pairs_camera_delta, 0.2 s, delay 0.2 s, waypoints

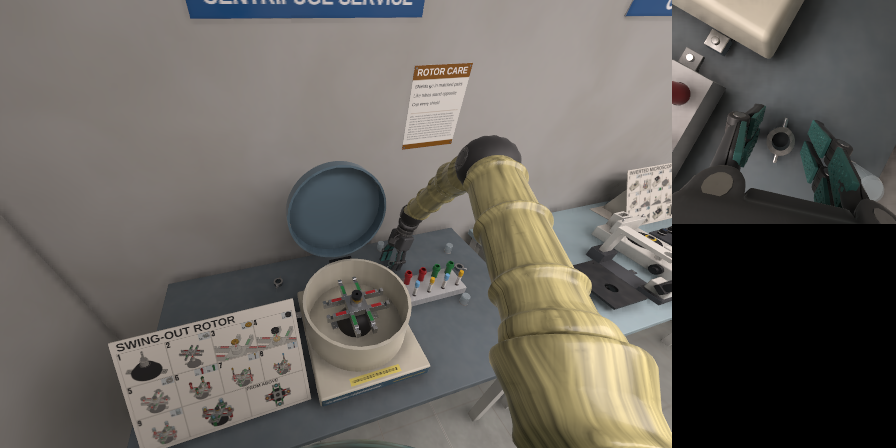R 229 159 1131, -25 84 48, -48 -54 69, 58. Base. Camera 854, 0 -79 -62

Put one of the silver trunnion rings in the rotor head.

position x=-1 y=+0 z=+0 rotation rx=+0.2 ry=+0.4 rz=+0.3 grip=-36 | base forward=+0 left=+0 turn_left=+0.0
